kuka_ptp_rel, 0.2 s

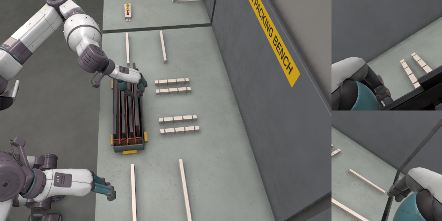R joints 152 76 -70 126 -88 98 -130, 559 -332 301, 0 0 -100, 100 0 0, 119, tips 21 -14 152, 30 130 154, 6 130 155. L joints 144 54 -92 127 63 -82 77, 704 148 131, 11 -1 -99, -99 -5 -11, 8, tips 22 -46 151, 30 -74 154, 6 -75 154. Torso joints 256. Base. Camera 759 -589 1048, 6 57 -82, 99 -11 0

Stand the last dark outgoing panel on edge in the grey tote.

L: PTP_REL {A1 -1.58, A2 -0.29, A3 -0.44, A4 -0.48, A5 -0.44, A6 0.32, A7 -0.08}
L: GRIP(0.0)
